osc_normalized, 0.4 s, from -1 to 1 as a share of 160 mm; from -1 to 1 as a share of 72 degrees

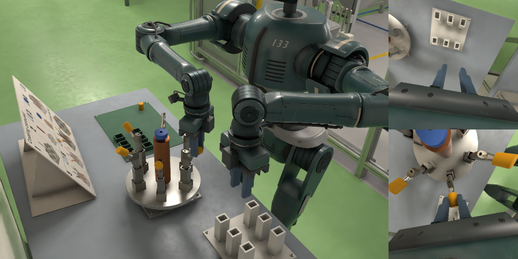R 406 57 215, -1 2 -100, -92 -40 0, 21. L 471 299 292, 0 1 -100, 11 99 1, 31. Base. Camera 945 751 895, -50 -65 -57, -80 60 1

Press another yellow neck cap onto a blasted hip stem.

[0.001, 0.002, 0.028, 0.004, 0.003, 0.002, 0.99, 0.000, 0.000, 0.000, 0.000, 0.000, 0.000, 0.44, 0.000, 0.000, 0.000]
